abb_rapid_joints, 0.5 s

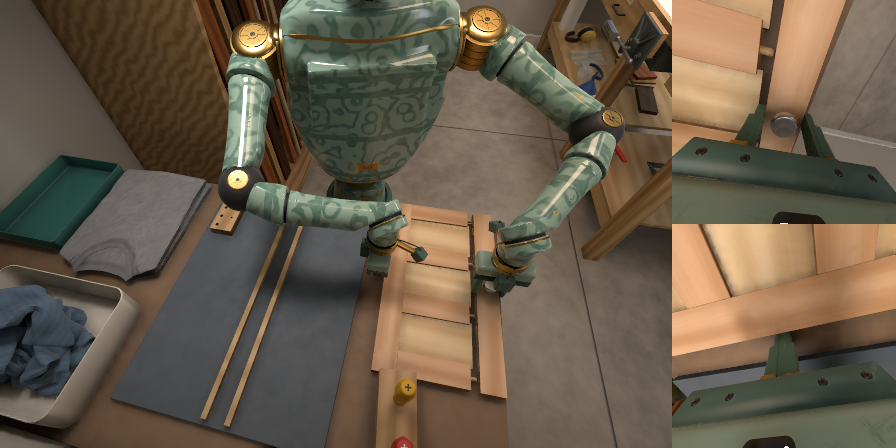R joints 76 12 -95 92 98 -99 -142, 421 -2 816, 0 0 -100, 96 -27 0, 0. L joints 76 45 -88 94 100 -92 62, 496 246 826, 1 0 -100, 26 96 0, 50. Torso joints 316. Base. Camera 829 -107 1569, -60 1 -80, 6 100 -3
T_ROB_R: MoveAbsJ [75.8,12.0,-94.7,92.0,98.2,-98.7,-141.6], vmax, fine, tool0;
T_ROB_R: g_MoveTo 0.0;
T_ROB_L: MoveAbsJ [76.0,45.1,-88.3,93.7,100.2,-91.9,62.3], vmax, fine, tool0;
T_ROB_L: g_MoveTo 49.7;
Set_torso [316.3];
Set_base [0.0,0.0,0.0];

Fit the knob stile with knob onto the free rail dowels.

T_ROB_R: MoveAbsJ [75.6,11.8,-94.7,91.8,97.7,-98.5,-141.7], vmax, fine, tool0;
T_ROB_R: g_MoveTo 0.3;
T_ROB_L: MoveAbsJ [76.1,44.8,-88.4,94.1,100.2,-92.0,63.1], vmax, fine, tool0;
T_ROB_L: g_MoveTo 39.5;
